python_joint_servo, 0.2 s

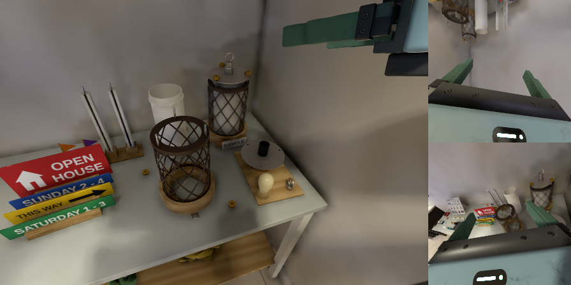R joints 40 141 3 141 -14 -2 -10, 407 -211 1318, 81 50 -29, 46 -86 -21, 110. L joints 42 93 31 105 -65 77 -14, 395 437 1397, 79 -42 -45, 54 82 20, 110. Torso joints 465. Base. Head -12 41. Camera 157 -21 1391, 74 -16 -66, -21 -98 0
right.servo_j([0.690, 2.469, 0.049, 2.464, -0.241, -0.043, -0.179])
right.gripper.move(0.110)
left.servo_j([0.737, 1.622, 0.543, 1.827, -1.135, 1.348, -0.241])
left.gripper.move(0.110)
torso.move(0.465)
base.move(0.000, 0.000, 0.000)
head.move(-0.216, 0.717)

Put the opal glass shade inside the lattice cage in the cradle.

right.servo_j([0.682, 2.474, 0.056, 2.462, -0.239, -0.047, -0.177])
left.servo_j([0.735, 1.620, 0.542, 1.823, -1.135, 1.348, -0.246])
base.move(0.008, 0.015, -0.023)
